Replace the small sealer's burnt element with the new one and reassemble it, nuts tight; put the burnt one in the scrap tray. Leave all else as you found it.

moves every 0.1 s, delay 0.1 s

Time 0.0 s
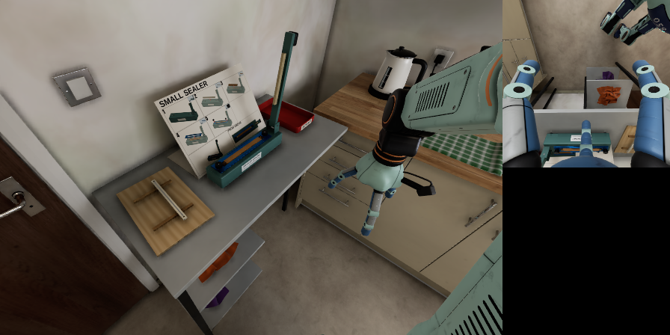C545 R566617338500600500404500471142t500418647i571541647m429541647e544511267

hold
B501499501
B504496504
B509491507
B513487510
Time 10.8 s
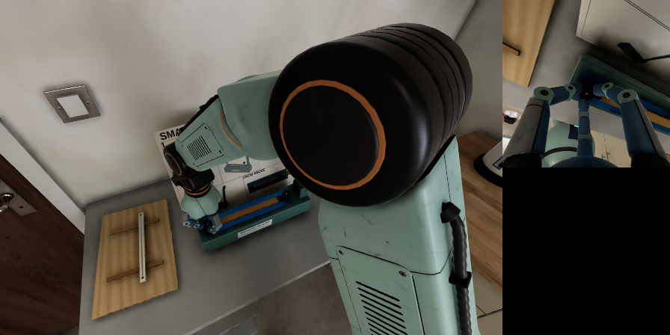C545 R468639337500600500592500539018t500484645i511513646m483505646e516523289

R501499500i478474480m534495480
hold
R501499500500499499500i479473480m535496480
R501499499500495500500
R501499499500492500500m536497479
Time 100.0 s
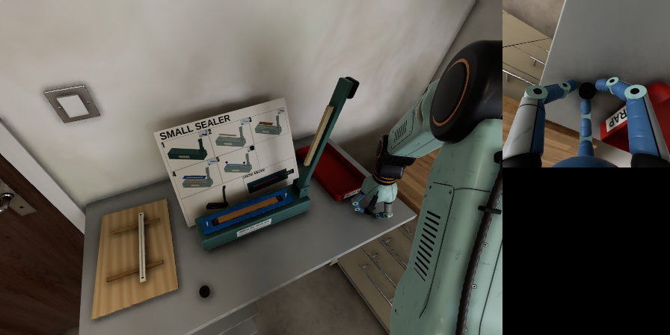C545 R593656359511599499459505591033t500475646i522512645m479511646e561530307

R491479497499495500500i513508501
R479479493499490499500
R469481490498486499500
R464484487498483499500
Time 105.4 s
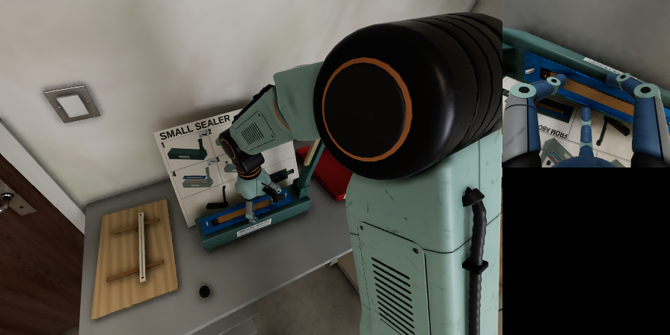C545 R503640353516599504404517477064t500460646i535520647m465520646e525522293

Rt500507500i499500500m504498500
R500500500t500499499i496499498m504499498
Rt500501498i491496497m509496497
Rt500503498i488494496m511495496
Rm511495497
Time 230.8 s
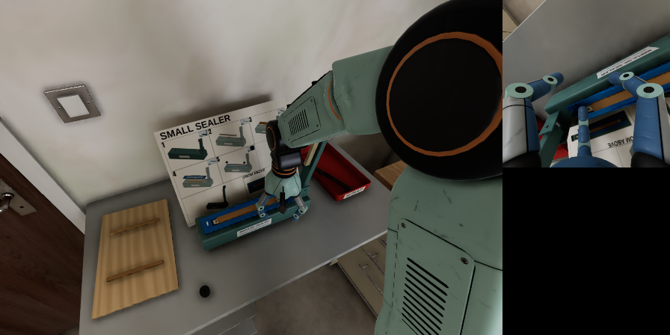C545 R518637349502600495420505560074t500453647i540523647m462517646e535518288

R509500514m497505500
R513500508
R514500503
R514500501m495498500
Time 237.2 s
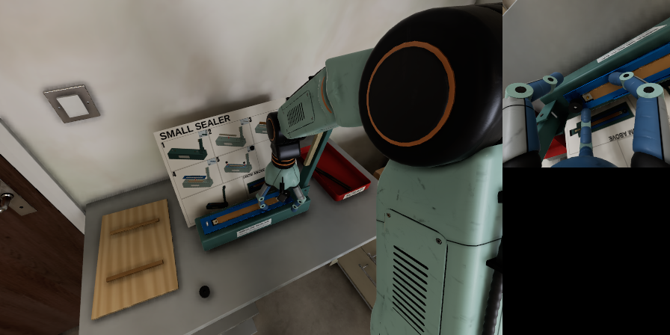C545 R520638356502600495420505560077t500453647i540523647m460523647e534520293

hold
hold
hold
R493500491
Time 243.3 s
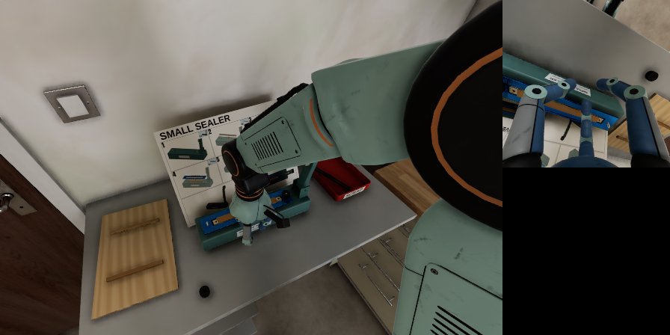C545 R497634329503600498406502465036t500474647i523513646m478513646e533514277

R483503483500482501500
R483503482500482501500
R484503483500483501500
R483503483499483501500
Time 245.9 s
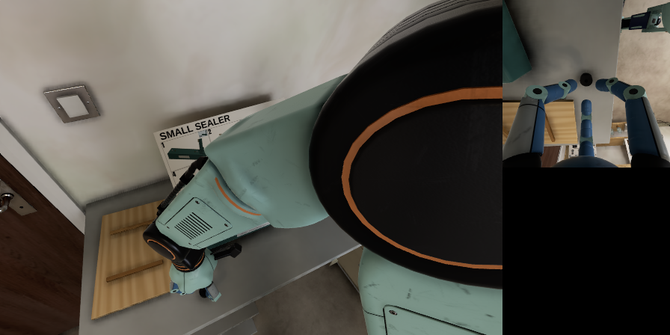C545 R469646300500600500481500402031t500477646i521512646m480512645e518517276

R500518500
R500513500m498501501
R500509500
R500505500
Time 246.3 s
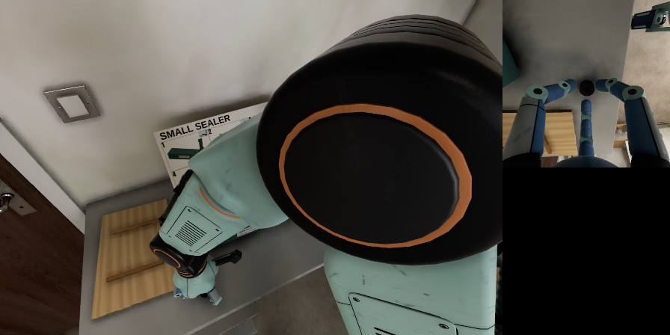C545 R469654300500600499481499402034t500475647i521512646m478513646e513520279

R500503500
hold
hold
Rt500505500i496498500m504498500
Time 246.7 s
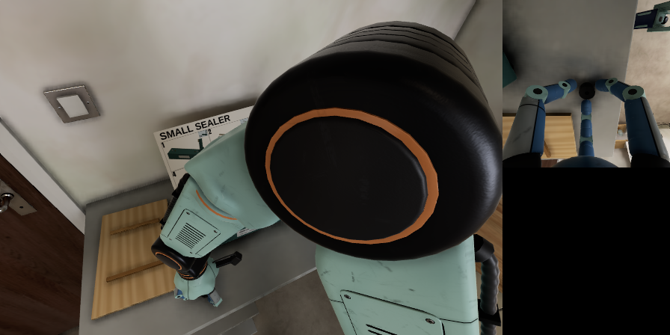C545 R468655300500600500481500402034t500475647i521512646m478513646e512521280

hold
Rt500505500i496498500m504497500
R500501500t500505500i496497500m504497500
Rt500505500i496497500m504497500
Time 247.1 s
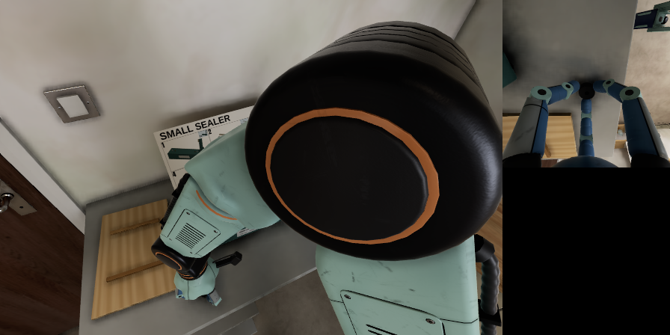C545 R468655300500600500481500402025t500480647i518510646m482510647e512521280

R500500500t500505500i496497500m504498500
Rt500502499i497498499m503498499
Rt500505497i493496496m507496496
Rt500509495i489494493m511494493
Ri489494494m511494494
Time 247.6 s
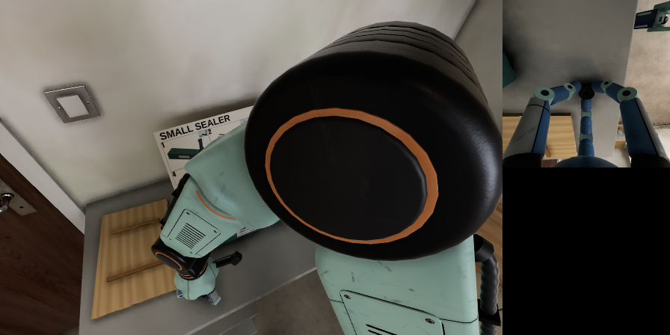C545 R468655300500600500481500402020t500482647i516509647m484509647e512521280

hold
Ri490494495
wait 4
R500499500
R500496500
R500492500
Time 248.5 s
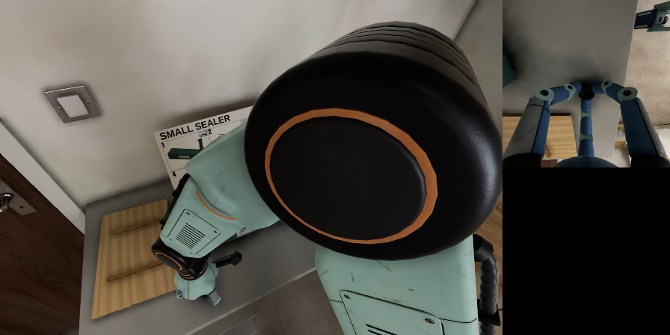C545 R469655300500600500481500402019t500483646i515509646m484509646e512521280

R500489500
R500488500
R500488500
R500489500
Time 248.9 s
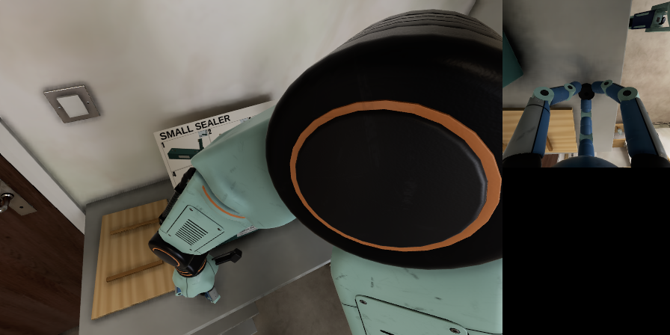C545 R469651300500600500481500402019t500483646i515509646m484509646e515519278

R500493500
hold
hold
R500500500
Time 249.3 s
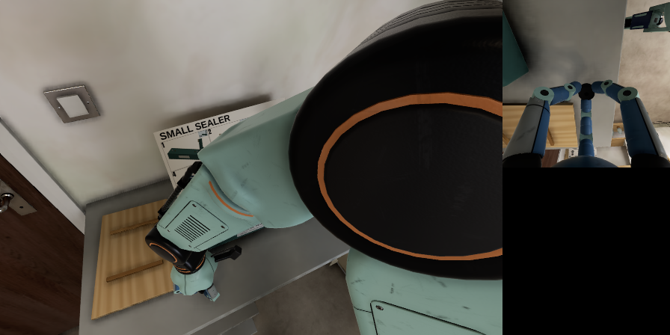C545 R468648300500600500481500402019t500483646i515509646m484509646e517518277

R500498500
R500491503500499500500
R500484508500497500500
R499481521500492500500
R499481533500487500500
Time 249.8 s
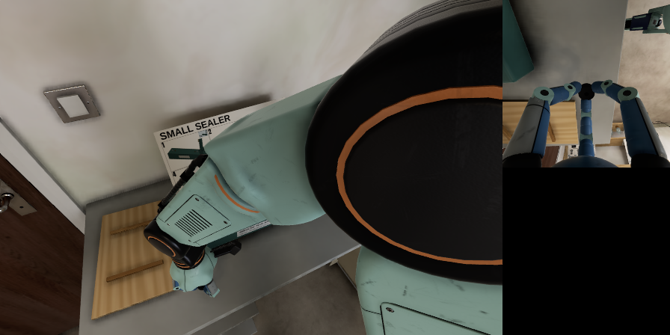C545 R468644302500600500483500401019t500483646i515509646m484509646e519517276

R498480540500484500500
R498480542501484500500
R498481542501484500500
R498481541500484500500
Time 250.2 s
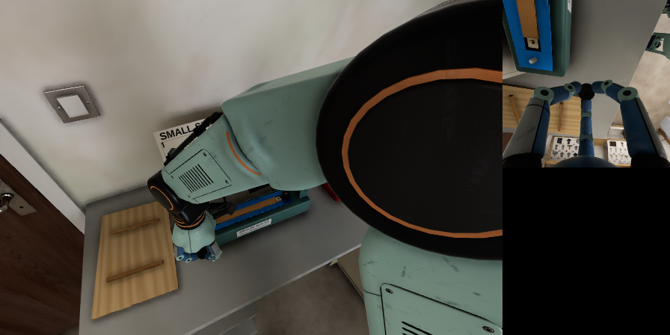C545 R468635319500600500506500400019t500483646i515509646m484509646e521517279

R498481539500485500500
R499484534501487500500
R499493523501491500500
R499503511501495500500
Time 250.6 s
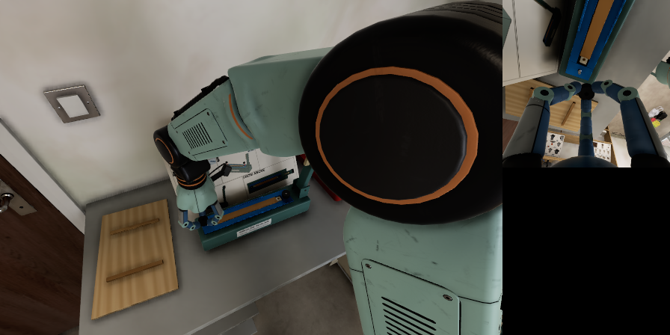C545 R467627335500600499528500404019t500483646i515509646m484509646e520519284

R499505504
R500503502
hold
R500501501
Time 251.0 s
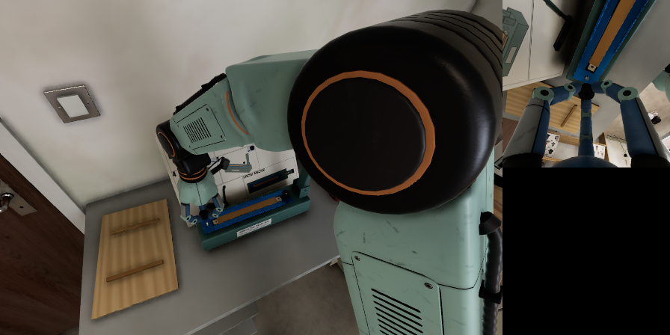C545 R467628339500600500532500405019t500483646i515509646m484509646e519521286

hold
hold
hold
R501504500
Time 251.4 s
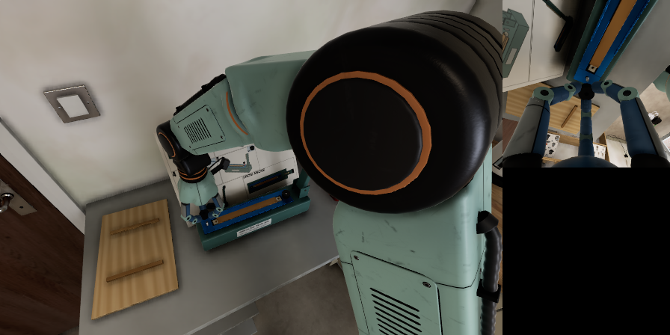C545 R467629339500600500532500405019t500483646i515509646m484509646e519521286

R501509500500499500500
R501511500
R501510500
R501505500
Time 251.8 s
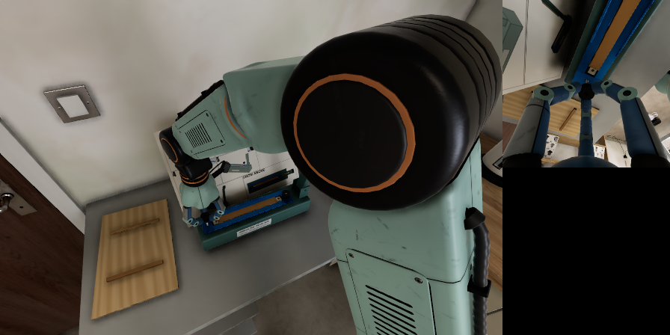C545 R467632339500600500533500406019t500483646i515509646m484509646e518521287

hold
R500500500
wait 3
R500501500
R500503500
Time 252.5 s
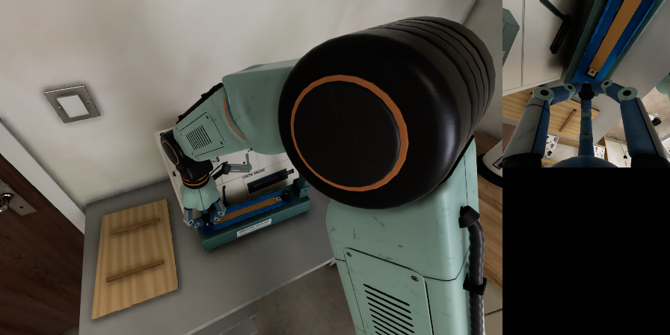C545 R467633339500600500533500406019t500483646i515509646m484509646e518522288

R500505500
R500506500
R500505500
R500505500i491493495m510495496
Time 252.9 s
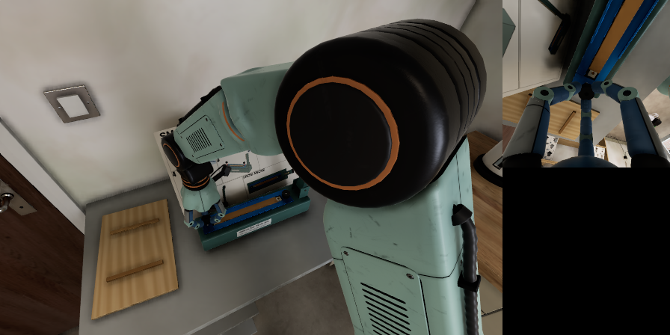C545 R467635339500600500533500406019t500483646i515509646m484509646e517522288

R501505500
R501505500
R500505500
R500505501
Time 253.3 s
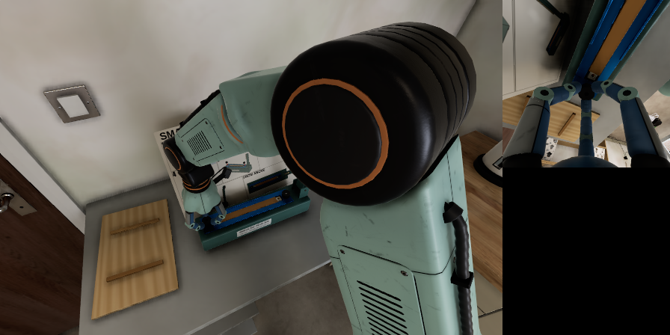C545 R468637339500600500533500406019t500483646i515509646m484509646e516523289

R500504501
R500500500m510493495
hold
hold
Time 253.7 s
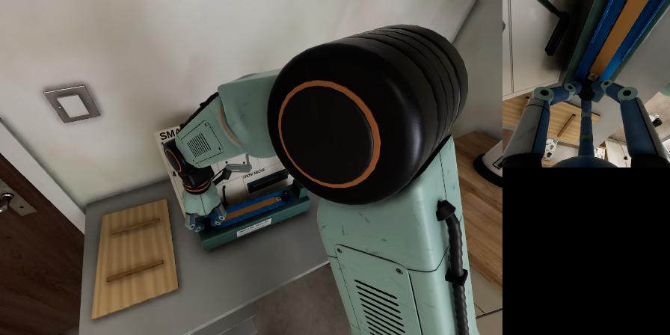C545 R467638339499600500533500406019t500483646i515509646m484509646e516523289

hold
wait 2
R500500501500522500500
R500500501500545500500
R500500501500552500500
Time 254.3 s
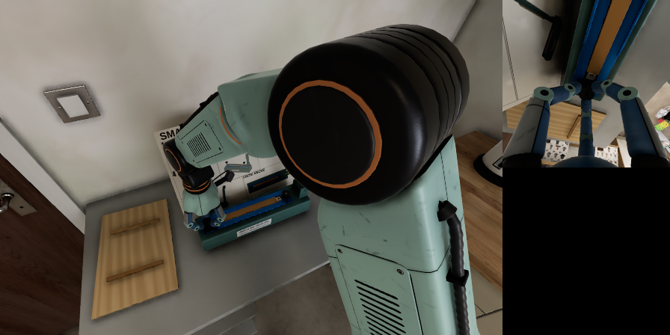C545 R467638339500600500510500401019t500483646i516509646m484510646e516523289

R500500501500551500500
R500501501500552500500i489494495
R501500501500553500500
R501500501500552500500
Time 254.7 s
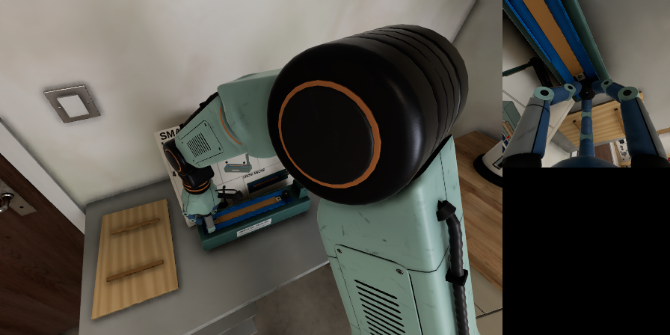C545 R467638339500600500436500423019t500483646i516509646m485510646e516523290

R500501501500552500500
R500500501500552500500
R500500501500551500500
R500501500500552500500
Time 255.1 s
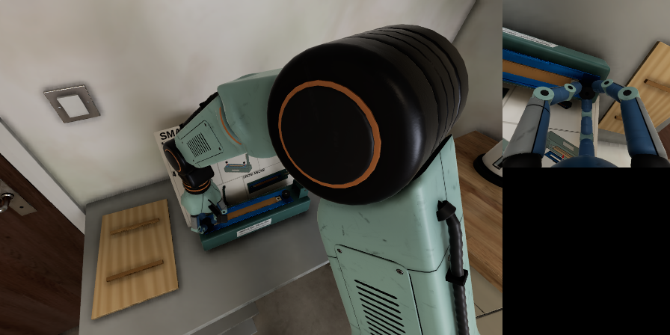C545 R468638339500600500400500491019t500484646i516509646m485510646e516523290

R500500500500553500500i488495495m508492495
R500500501500552500500
R500501501500552500500
R500500501500553500500
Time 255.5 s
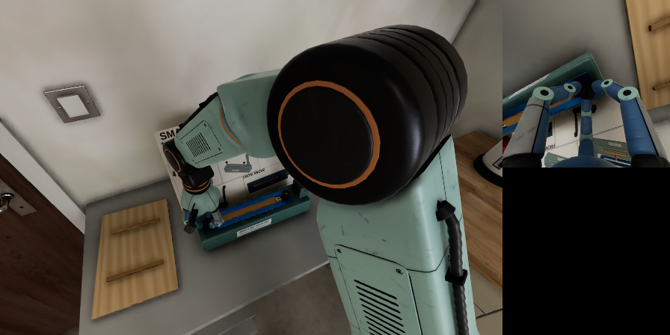C545 R468638339500600500424500565019t500483646i516509646m485509646e516523290

R500500501500551500500
R500501501501552500500
R500500500501553500500
R500500500500552500500
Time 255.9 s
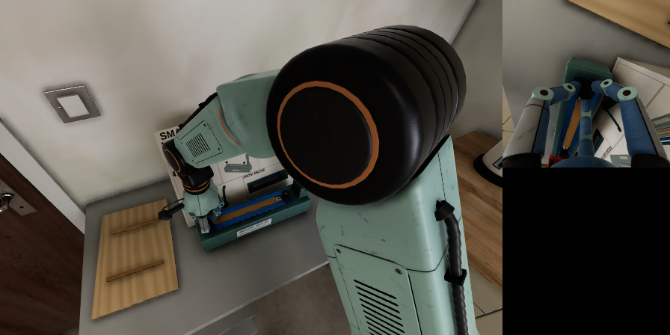C545 R467638339500600500494500600019t500482646i516508646m485508646e516523290

R500501501500552500500
R500500501500553500500
R500500501500552500500
R500501501501552500500
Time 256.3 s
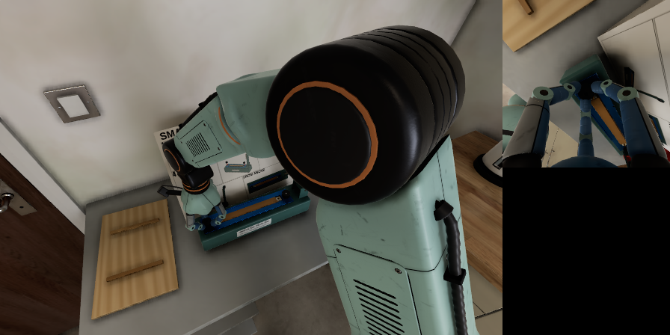C545 R467638339500600500567500574019t500482646i515508646m484508646e516524290

R500500501501552500500
R500500501500552500500
R500501501500552500500
R500500501500553500500
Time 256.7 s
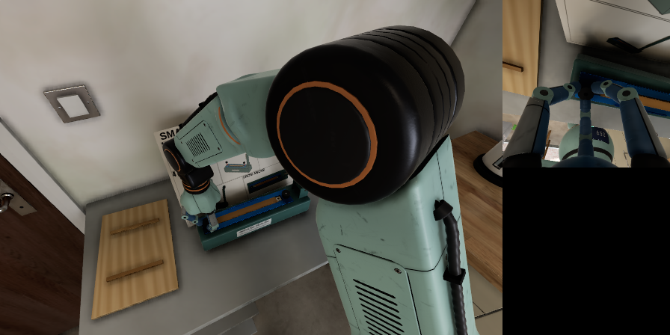C545 R467638339500600500600500505019t500483646i514509646m483508646e516524290

R500500501500549500500
R500500501500529500500i491495495m511495495
R500500500501510500500
hold
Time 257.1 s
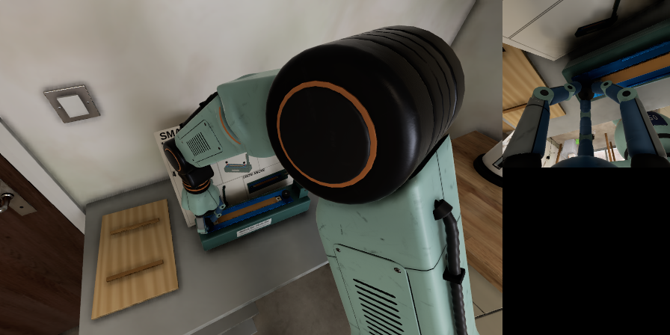C545 R467638339500600500587500450019t500483646i514509646m483509646e516524290

hold
Rt500506497i493495496m508495496
R499500501499496499500t500502499i498498499m503498499
R499500501499477499500t500499500i501501500m499501500
R500500500500456500500t500497500i503502500m497502500
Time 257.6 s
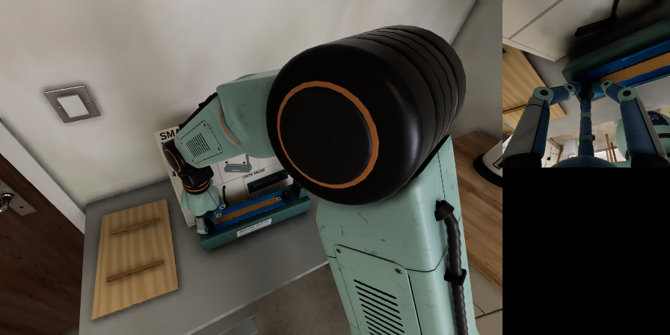C545 R467638339500600500587500452020t500483646i515510646m483509646e515524290

R500501500500447501500t500495500i504501500m497502500
R500501499500446500500
R500500499500445500500t500497500m499501500
R500499500500446500500i502500500m500501500
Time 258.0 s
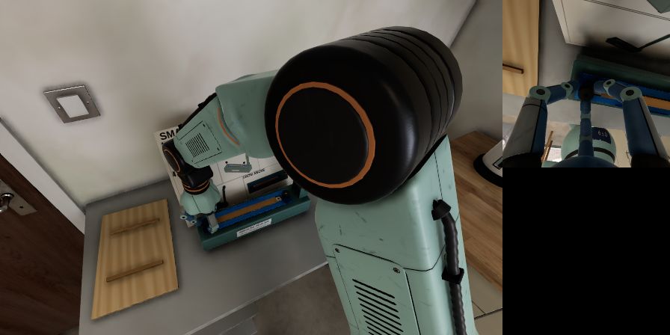C545 R467639339500600500597500522028t500478646i518512646m479511647e515524290

R501500500500447500500
R500500500500447500500t500499500
R500500500500446500500
R500500500499446500500
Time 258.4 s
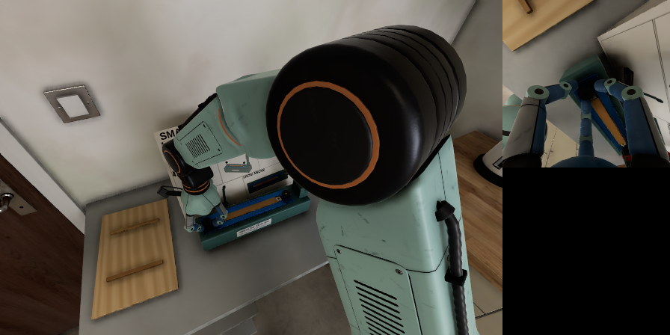C545 R467638339500600501550499587030t500477646i520512646m479511647e516523289

R501500500499446500500
R501500500500446500500
R501500500500446500500
R500500500500445500500
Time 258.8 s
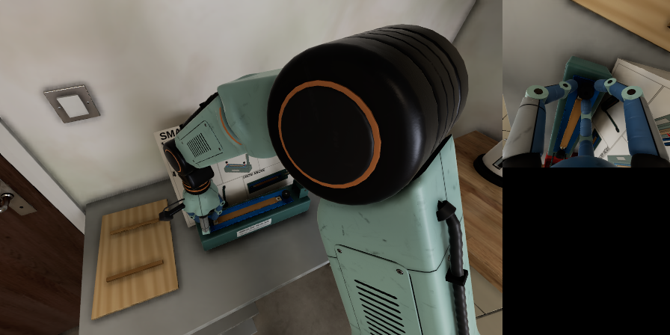C545 R467638339500600500470500596031t500476646i520512646m480511647e516523289

R500500500500446500500
R500500500500447500500
R500500501500446500500
R500500501500446500500
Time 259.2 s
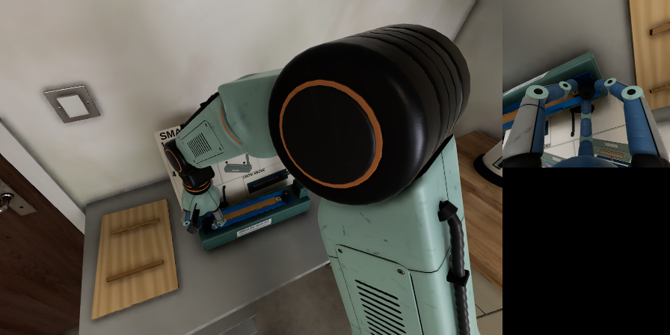C545 R468638339499600500410499543031t500476646i520512646m480511647e516523289

R500501500500445500500
R500500500500446500500
R500500500500446499500
R500500501500446500500
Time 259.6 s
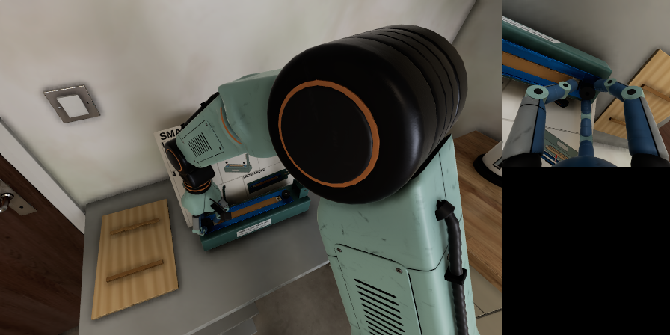C545 R468638339499600500408499462031t500476646i520512646m480511647e516523290

R499500501500446500500
R500500500500446500500
R500500499500446500500
R499500500500446500500t500504500i496498500m504498500
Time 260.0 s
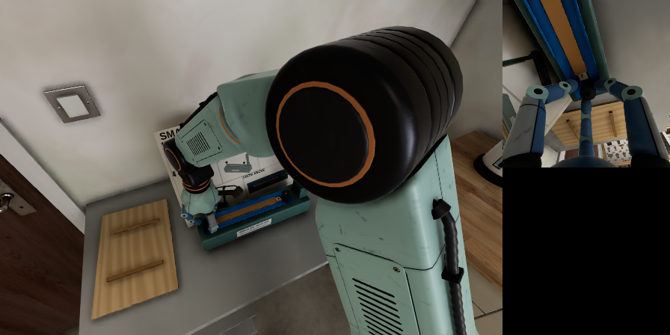C545 R467638339500600499465499406031t500476646i520512646m480511647e516524290

R499500500500447500500
R500500500500451500500t500504500m505498500
R500500500500468500500t500504500i501500500m505498500
R500500500500492500500t500504500i501500500m501500499
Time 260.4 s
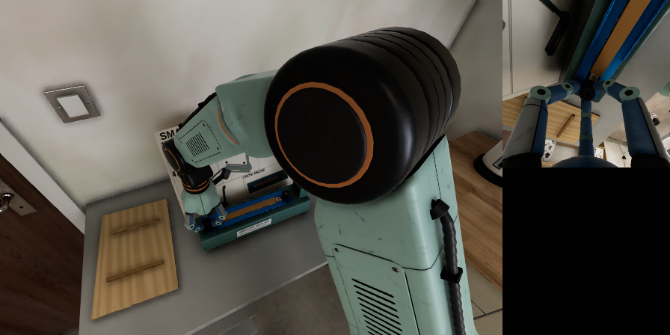C545 R467638339500600500542499409024t500480646i517511647m482510647e515524290

R501500501500521500500t500504500m500501499
R501500501500543500500t500502500
R501500500500553500500t500502499i496497499m507496498
R501500500501555500500t500505497i492495496m511493495
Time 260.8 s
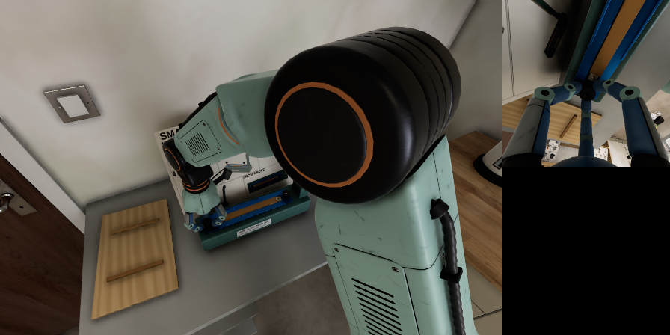C545 R467638339500600499520499402023t500483647i518510647m482511647e515524290

R500500500501553500500t500507496i489494495m514491494
R500500500500553500500m512491494
R501500500500554500500t500507497i489496495
R501500500500553500500m510492495
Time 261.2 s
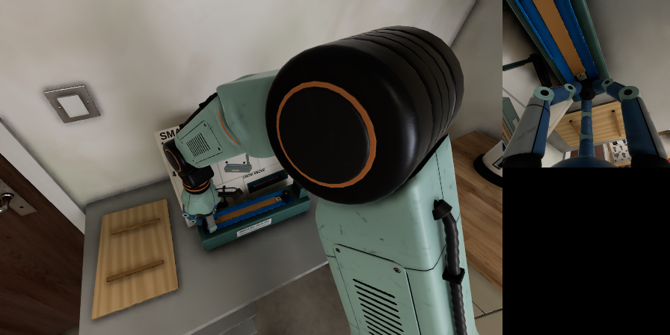C545 R467639339500600500441500419019t500484646i517508646m485509646e516524290

R500499500500554500500
R500500500500555500500
R500500500500555500500
R500500500500554500500
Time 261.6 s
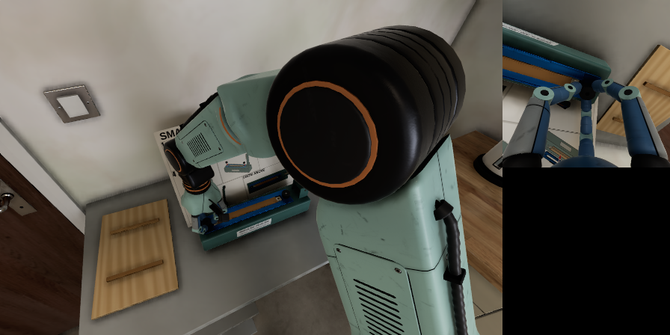C545 R468639339500600500401500487019t500484646i517509646m485509646e516524290

R500500500500554500500
R499500500500554500500
R499500500500553500500
R499500501500553500500t500508496i489498496m509492495
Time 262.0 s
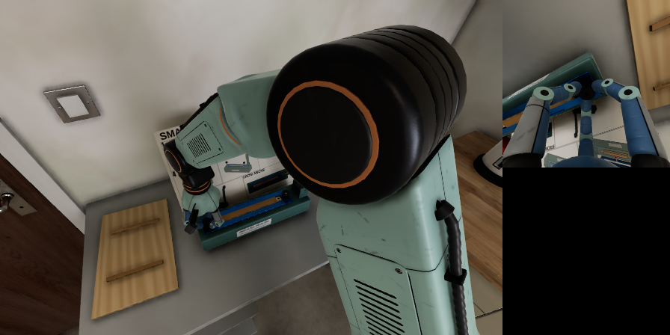C545 R468639339500600500424500565019t500483646i517508646m485508646e516523290

R499500501501554500500
R499500501501554500500
R500500501500554501500
R500500501500553501500
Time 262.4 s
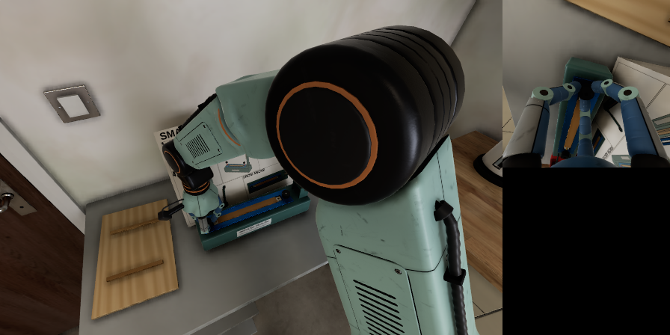C545 R467639339500600500496500600019t500483646i516509646m484507647e516524290

R500500501500553500500
R499500501500554500500
R500500501500554500500t500509496i492497496m511495495
R500500501500554500500
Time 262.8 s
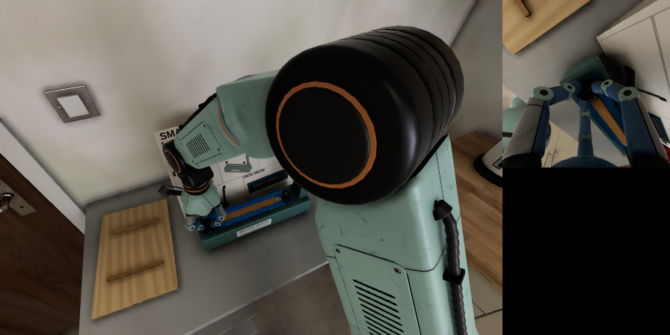C545 R467639339500600500569500572019t500483646i515509646m483507647e516524290

R500500501501554500500
R500500501501554500500
R500500501500554500500
R500500501500550500500
